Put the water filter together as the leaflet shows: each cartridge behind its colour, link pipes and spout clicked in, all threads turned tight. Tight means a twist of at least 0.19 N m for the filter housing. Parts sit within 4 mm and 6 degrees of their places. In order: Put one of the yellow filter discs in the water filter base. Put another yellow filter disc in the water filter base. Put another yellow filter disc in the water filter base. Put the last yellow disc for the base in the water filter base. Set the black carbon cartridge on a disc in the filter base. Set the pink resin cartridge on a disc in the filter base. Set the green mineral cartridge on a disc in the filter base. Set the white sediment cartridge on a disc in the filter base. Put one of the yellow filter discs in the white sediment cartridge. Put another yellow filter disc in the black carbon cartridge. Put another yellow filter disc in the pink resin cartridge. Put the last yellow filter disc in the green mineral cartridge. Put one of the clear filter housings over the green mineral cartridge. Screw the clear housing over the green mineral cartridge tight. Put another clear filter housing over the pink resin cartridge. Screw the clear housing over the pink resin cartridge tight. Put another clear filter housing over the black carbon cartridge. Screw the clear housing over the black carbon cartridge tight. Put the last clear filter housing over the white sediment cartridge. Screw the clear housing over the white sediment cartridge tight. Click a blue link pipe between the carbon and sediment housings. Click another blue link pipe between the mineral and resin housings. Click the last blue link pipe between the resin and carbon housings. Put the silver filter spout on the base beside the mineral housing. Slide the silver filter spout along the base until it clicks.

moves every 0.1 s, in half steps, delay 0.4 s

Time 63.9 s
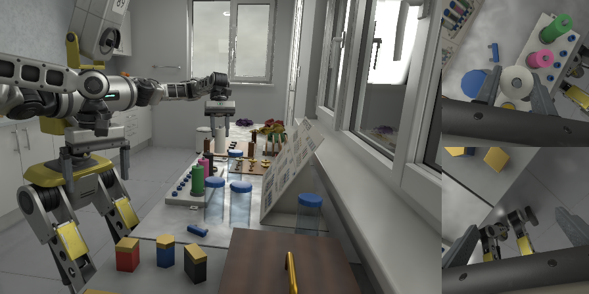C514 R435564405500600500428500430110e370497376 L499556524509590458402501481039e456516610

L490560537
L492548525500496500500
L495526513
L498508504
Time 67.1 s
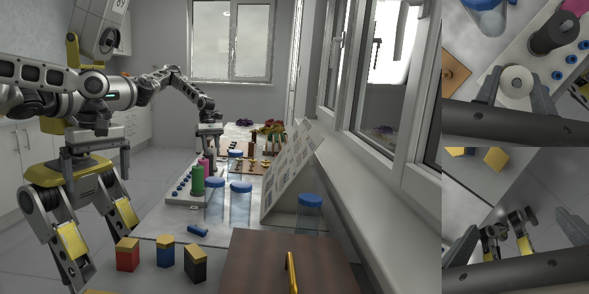C514 R435564405500600500428500430110e370497376 L493584546516591461407501463048e438505615

L503426506502500501500
L511412517504498502500
L526432541507496504500
L544476568511492506500e502506501
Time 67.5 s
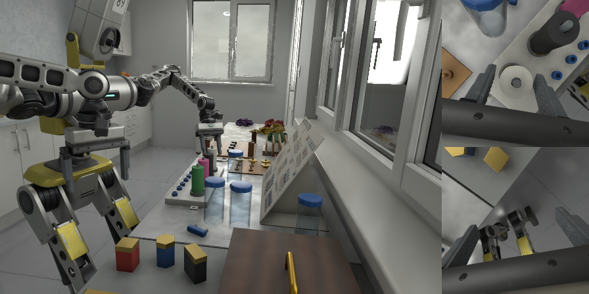C514 R435564406500600500428500430110e370497376 L493581546516591461407501463055e436505615

L556518583516488508500
L556544588521486511500
L553554588523486512500
L553556588526484511500
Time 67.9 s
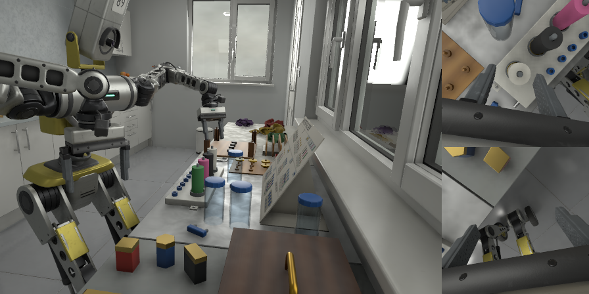C514 R434564405500600500428500430110e370497376 L496566550516592464408501462055e432503616

L555556589526484511500
L555556589523484512500
L552554586519486512500
L548550577516490508500
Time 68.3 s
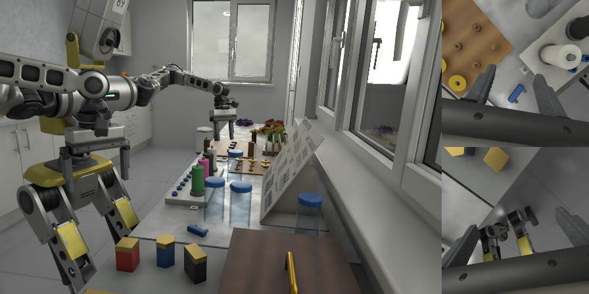C514 R434564405500600500428500430110e370497376 L507573569511597478412500453055e439505615

L539546563512492506500
L527544543509496505500
L516534526
L506516510
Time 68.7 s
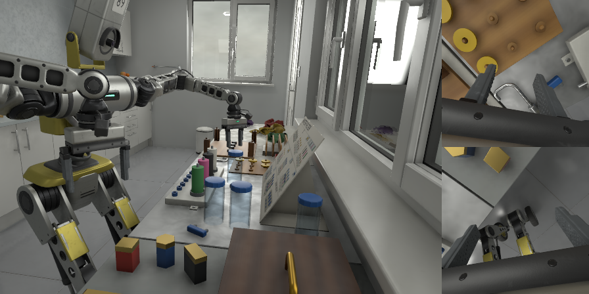C514 R435564405500600500428500430110e370497376 L518585587503600494417499444055e450512612

hold
hold
hold
L500522500501498498500
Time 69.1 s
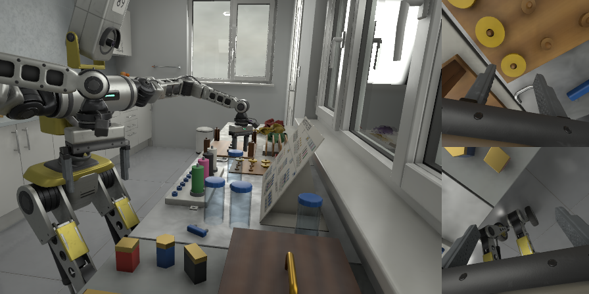C514 R435564405500600500428500430110e370497376 L525594598500600500419500441055e457518610

L500540500
L500542500
L500530500
L500518500
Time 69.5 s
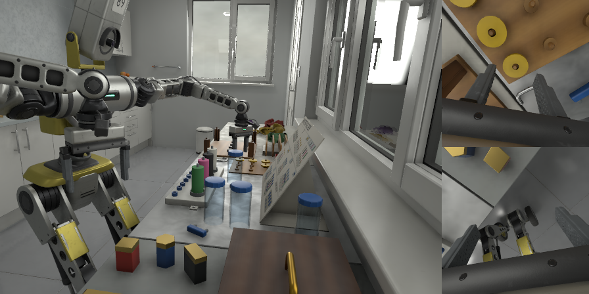C514 R435564405500600500428500430110e370497376 L525594598500600500419500441055e457518610

L500510500
hold
hold
L500500500500500500460
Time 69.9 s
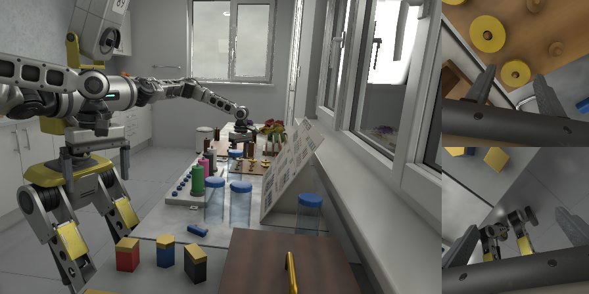C514 R435564405500600500428500430110e370497376 L525602598501600501420501440055e458520609

L500500500500500500460
L500500500500500500460
L500500500500500500490
L500500500500500500490
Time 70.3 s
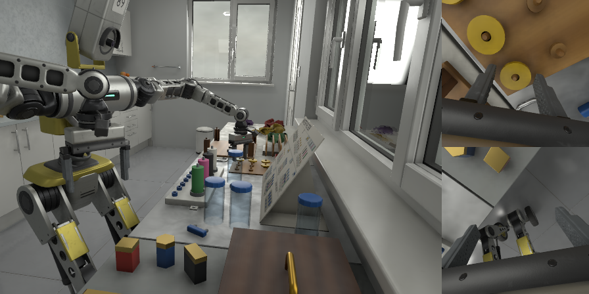C514 R435564405500600500428500430110e370497376 L525603598501600501420501440055e459520609

L500500500500500500490
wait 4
L500470500
L497440496
L485426477
L469430455
L459440436
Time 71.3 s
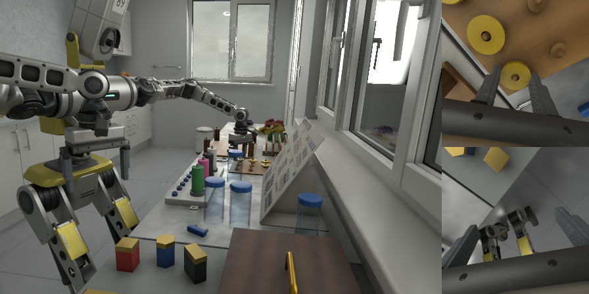C514 R435564405500600500428500430110e370497376 L524602598500600501420501440041e458519609

L451450425
L447456419e480490508
L447456419
L447456419
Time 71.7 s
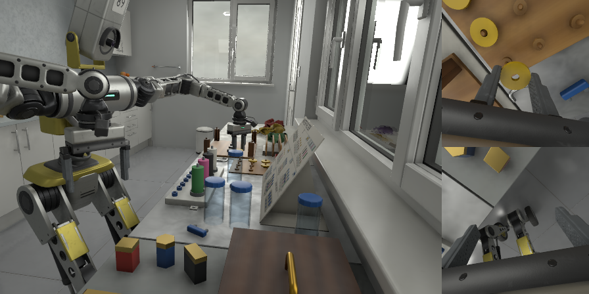C514 R435564405500600500428500430110e370497376 L520587591501600501420502440041e452513611

L447456419
L447458419
L447460419
L452466423
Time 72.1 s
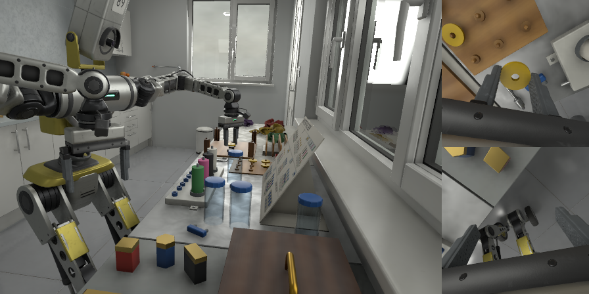C514 R434564405500600500428500430110e370497376 L511579576501600501420502440041e450511612

L456476432
L469502450
L483524468
L491524486499500502500
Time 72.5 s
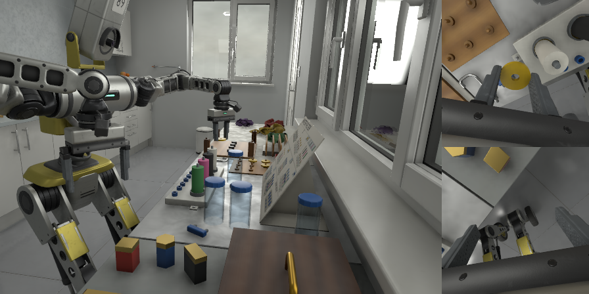C514 R434564405500600500428500430110e370497376 L499568557501600501420502440041e453514611

hold
hold
L500500500
hold
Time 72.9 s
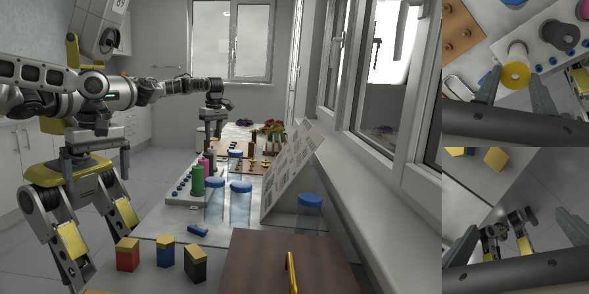C514 R435564405500600500428500430110e370497376 L493569548501600501420501440041e457517610

L500508500
L499516502499500502500
L499524502
L500526500
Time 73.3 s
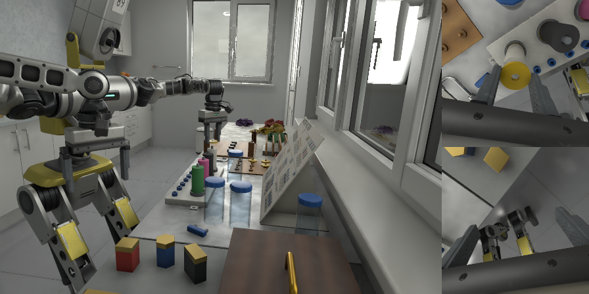C514 R435564405500600500428500430110e370497376 L493570547500600501420501440041e457517610

L500522500
L500514500
L500508500
hold
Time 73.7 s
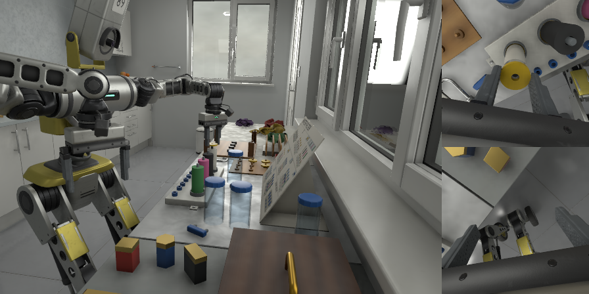C514 R434564405500600500428500430110e370497376 L493574547499600500420500440041e457517610

hold
hold
L500500500500500500511
hold
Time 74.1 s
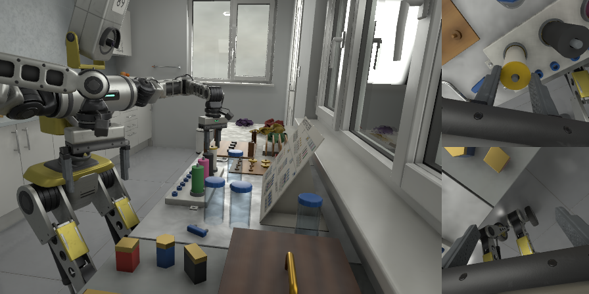C514 R435564405500600500428500430110e370497376 L493577547500600500420500440041e457517610

hold
hold
L502482501
L504452502
L519438515498496499500
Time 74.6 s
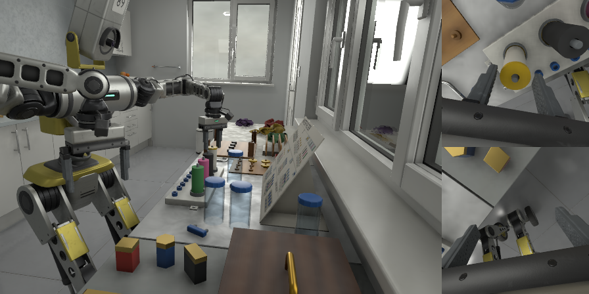C514 R435564405500600500428500430110e370497376 L493577547500600500420500440052e457517610

L548448534495488497500
L572476548494482495503
L583512557493476492500
L587536558491470491500
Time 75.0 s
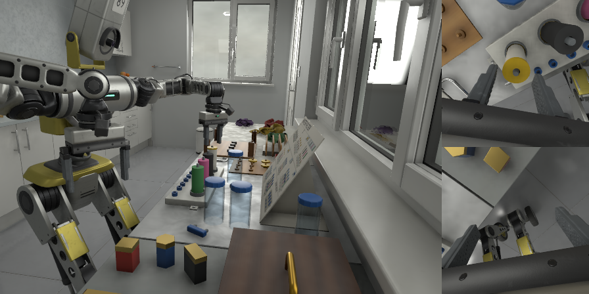C514 R435564405500600500428500430110e370497376 L493570548500600500420500440052e457517610

L586542560490466488500
L585540558491464486500
L582538556492464485500
L582540556492464485500
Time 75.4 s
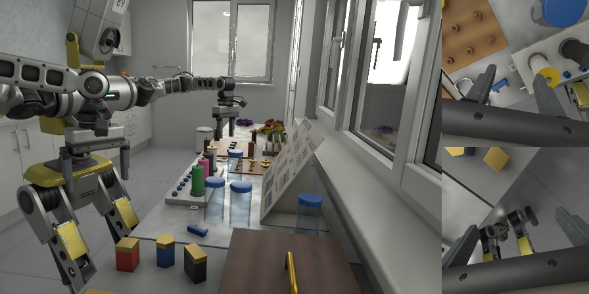C514 R434564405500600500428500430110e370497376 L511569560505600494432499427055e454514611

L583540557492464485500
L585540558492466485500
L588542561495466484500
L586540560498470486500
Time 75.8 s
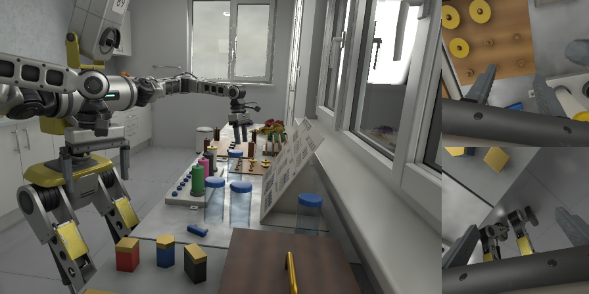C514 R435564405500600500428500430110e370497376 L526576571515598491451500413055e455515611

L582538556499476488500
L566538546500482491500
L545540530499490493500
L524532515500494496500
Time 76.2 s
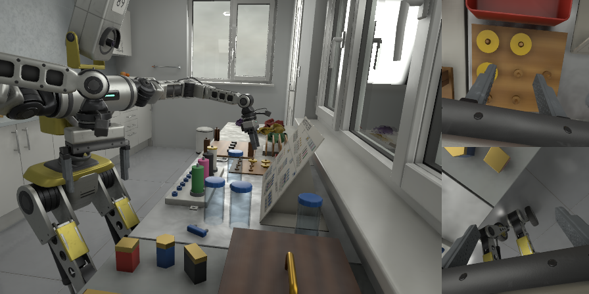C514 R434564405500600500428500430110e370497376 L544584584528596492474499403055e459520608

L509516505
hold
hold
L499518502
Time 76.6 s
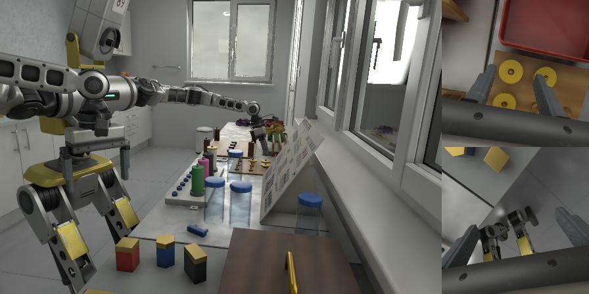C514 R435564406500600500428500430110e370497376 L557593593534594494485500401055e467529602

L498536504
L499538502
L500528500500502500500
L501518498
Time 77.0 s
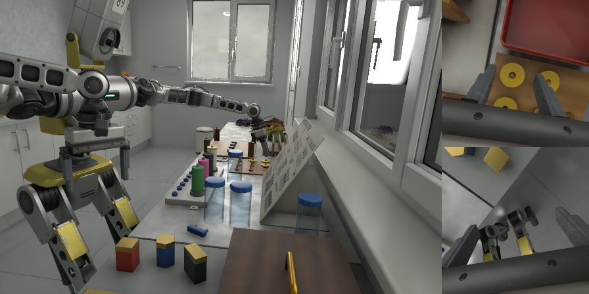C514 R434564405500600500428500430110e370497376 L557594593534594495485500401055e467529602

L500510500
hold
hold
hold
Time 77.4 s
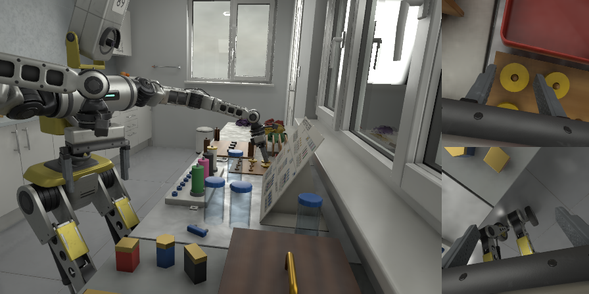C514 R435564405500600500428500430110e370497376 L557601593534594495485500401055e468532601

L500500500500500500460
L500500500500500500460
L500500500500500500490
L500500500500500500490
L500500500500500500490
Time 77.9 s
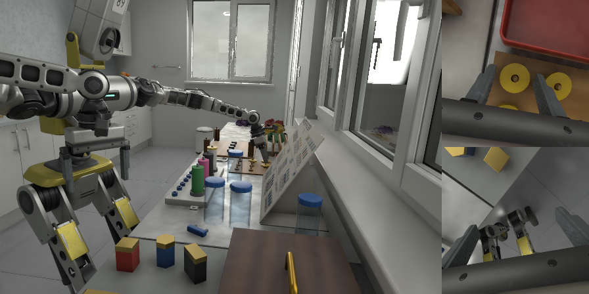C514 R435564405500600500428500430110e370497376 L557602593534594495485500401055e468532601

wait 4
L500468500
L497438496
L477424479500506500500
L456434455499516502500
L439448439499526502500
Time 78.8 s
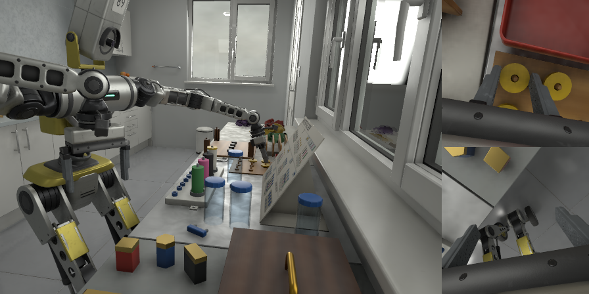C514 R435564405500600500428500430110e370497376 L556601593534594495484500401042e468532601

L429464429499532502500
L429474427500536500500
L434478432500538500500e468474517
L437478438499540502500
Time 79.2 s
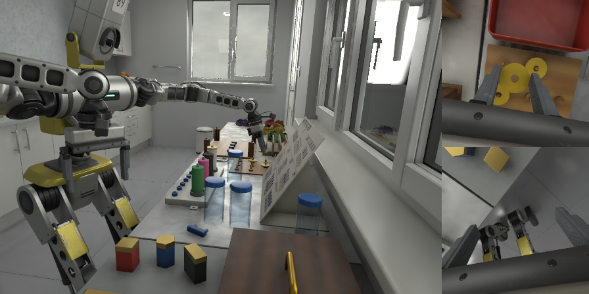C514 R434564405500600500428500430110e370497376 L549585585533594491474500403042e461522607

L440478442499540502500
L442480443499540502500
L445480445499538502500
L447480446499538502500
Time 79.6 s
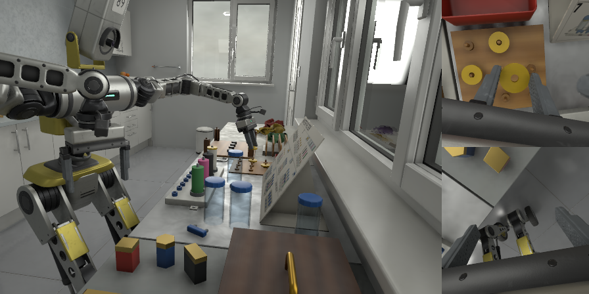C514 R434564405500600500428500430110e370497376 L535580570530594483449501414042e454515611

L447480446500540500500
L444480446500538500500
L443478446499538502500
L441478445499538502500
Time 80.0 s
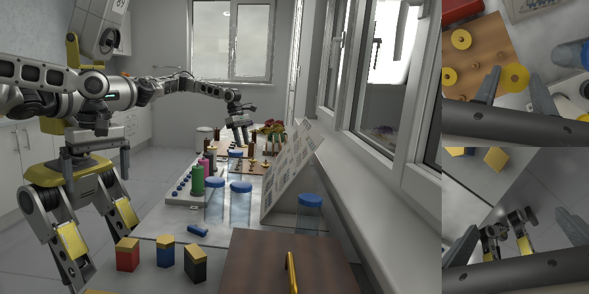C514 R435564405500600500428500430110e370497376 L523575558523594475427500432042e451512612

L440478442500538500500
L436476437498538499500
L431476433499538502500
L431478433499534502500
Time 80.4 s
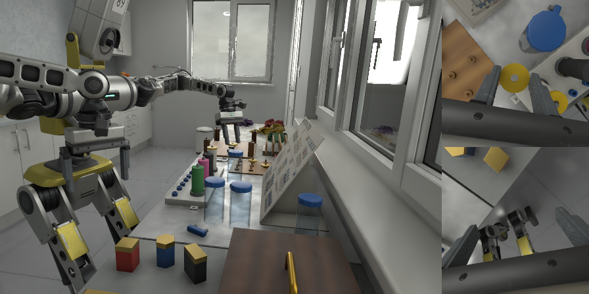C514 R434564405500600500428500430110e370497376 L512571548516594470412500452042e450512612

L436484437500526500500
L451504455500518500500
L469524473
L486524488499504502500
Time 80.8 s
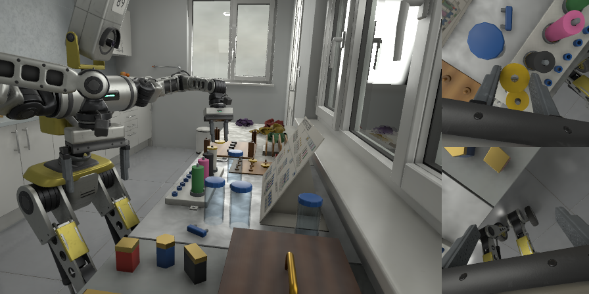C514 R435564405500600500428500430110e370497376 L497566533506594467402500481042e453514611

hold
hold
hold
hold
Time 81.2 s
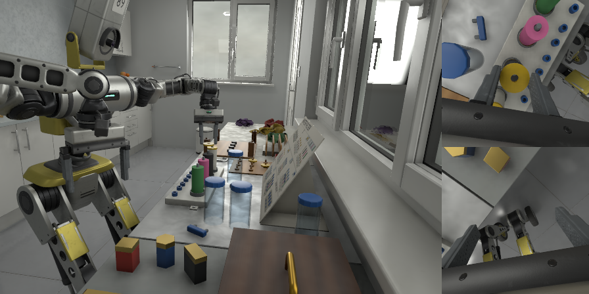C514 R435564405500600500428500430110e370497376 L489568526504594466401500489042e456517610

hold
L502500501
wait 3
L501510498
L502520496
L502528496498500499500
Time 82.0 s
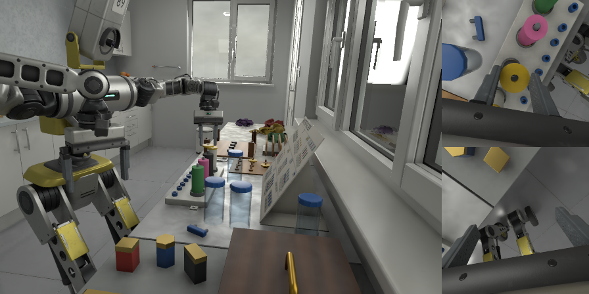C514 R435564405500600500428500430110e370497376 L489569526503594466401500490042e457517610

L501528498
L500522500
L500514500
hold
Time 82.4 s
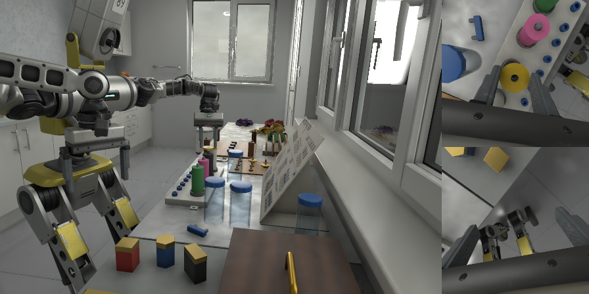C514 R435564405500600500428500430110e370497376 L490572525503594466401500490042e457517609

hold
L500500500
hold
L500500500500500500510
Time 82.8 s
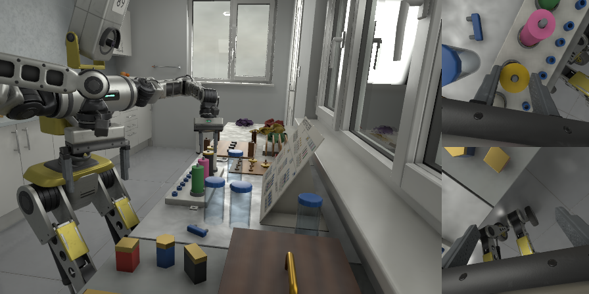C514 R435564405500600500428500430110e370497376 L490576525504594466401500490042e457518609

hold
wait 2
L500496500
L502472501
L506446505500498500500
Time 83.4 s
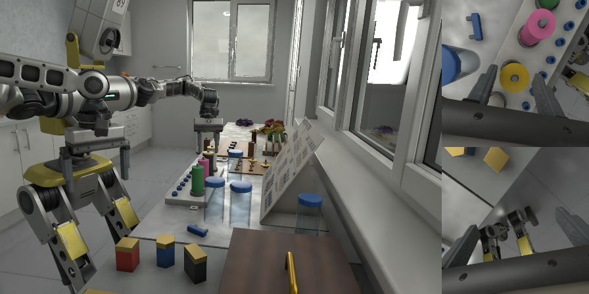C514 R435564405500600500428500430110e370497376 L490576525504594466401500490052e457518609

L529440522500492500500
L551452540500484500503
L570486552500476500500
L576516557500470500500
L574530556500466500500
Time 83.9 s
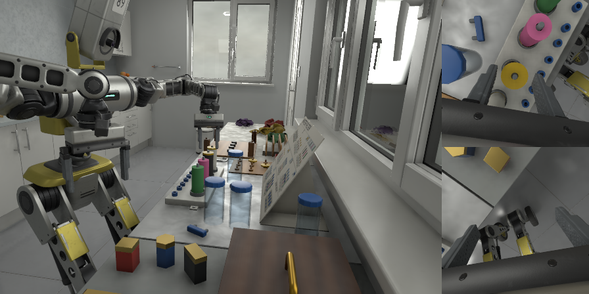C514 R435564405500600500428500430110e370497376 L490570526504594466401500489052e457517610

L571530555501464498500
L565528552500464500500
L563526548500464500500
L561526547500464500500
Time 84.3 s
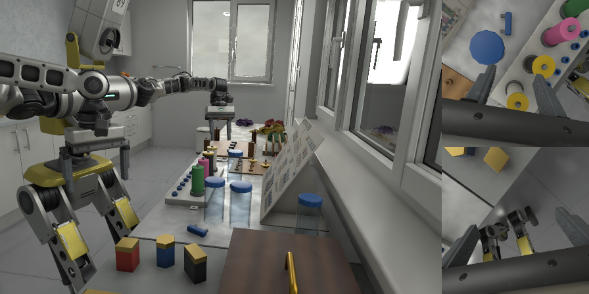C514 R435564405500600500428500430110e370497376 L506567538510594467405500470055e453514611

L559526546501464498500
L561526547501464498500
L561526547502464501500
L565526549500464500500
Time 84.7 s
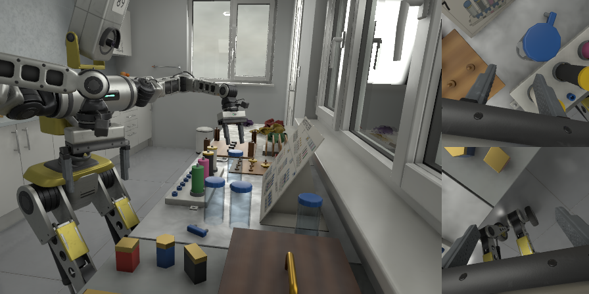C514 R435564405500600500428500430110e370497376 L518572547517594470414499449055e454514611

L567528553500464500500
L571530559501464498500
L573532558501466498500
L569534554501474498500
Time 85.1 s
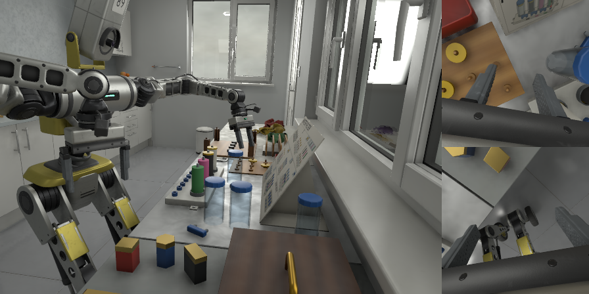C514 R434564405500600500428500430110e370497376 L531577558524594476431500428055e457517609

L559536546500482500500
L539538529500490500500e524520481
L516540513501496498500
L505524503
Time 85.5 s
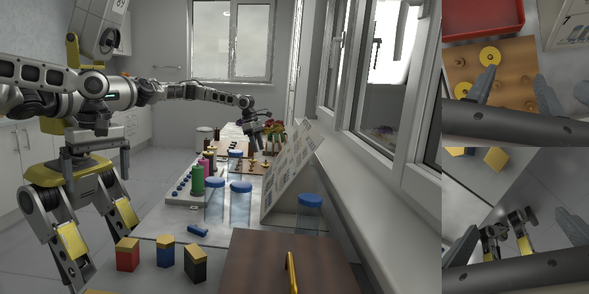C514 R434564405500600500428500430110e370497376 L546584570530594483452500412055e463524606

hold
L500500500
hold
hold
